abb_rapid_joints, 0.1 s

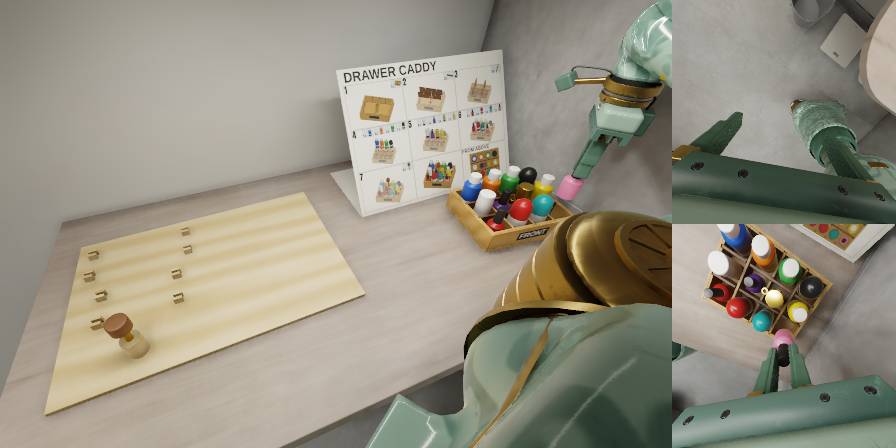R joints 107 126 -78 83 134 -134 -3, 115 -725 979, -1 0 -100, 15 -99 0, 15. L joints 148 75 -122 134 144 -113 83, 362 317 997, 0 1 -100, -18 -98 -1, 110. Torso joints 244. Base. Head -52 42. Camera 159 -66 1285, 46 -58 -67, -78 -62 0
T_ROB_R: MoveAbsJ [107.4,125.8,-78.2,83.2,134.2,-134.2,-2.5], vmax, fine, tool0;
T_ROB_R: g_MoveTo 15.0;
T_ROB_L: MoveAbsJ [148.1,75.5,-121.6,133.9,143.7,-113.2,82.5], vmax, fine, tool0;
T_ROB_L: g_MoveTo 110.0;
Set_torso [243.8];
Set_base [0.0,0.0,0.0];
Set_head [-51.5,42.0];

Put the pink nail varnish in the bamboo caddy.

T_ROB_R: MoveAbsJ [114.1,126.7,-84.5,84.2,128.7,-131.7,-4.5], vmax, fine, tool0;
T_ROB_R: g_MoveTo 0.5;
T_ROB_L: MoveAbsJ [148.3,75.4,-121.6,133.9,143.9,-113.4,82.6], vmax, fine, tool0;
